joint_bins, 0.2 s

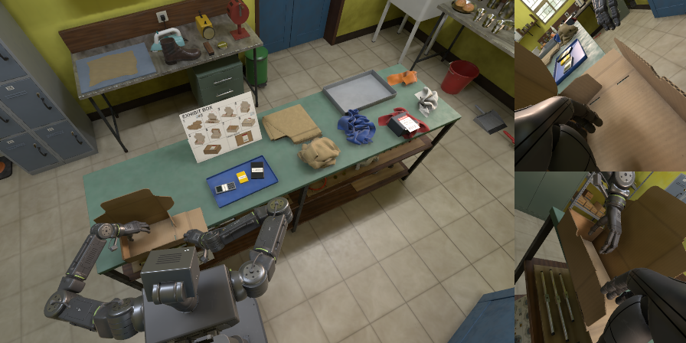R joints 74 41 -104 139 21 -58 66, 354 3 906, 11 13 -99, 64 75 17, 81, tips 13 -11 103, 17 89 104, 4 90 106, -11 91 102, -24 88 86. L joints 42 61 -51 98 97 -63 -53, 479 255 877, 0 -1 -100, -27 96 -1, 69, tips 12 1 104, 18 -80 105, 4 -80 105, -10 -80 102, -23 -79 90. Torso joints 727. Base. Camera -117 -182 2177, 51 -14 -85, -28 -96 -1

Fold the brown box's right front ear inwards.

114 122 125 122 111 119 137 255 128 128 128 128 128 128 128 128 128 128 128 128 128 128 128 122 124 125 121 123 135 123 227 128 129 128 127 128 128 128 128 128 128 128 128 129 128 128 128 128 128 128
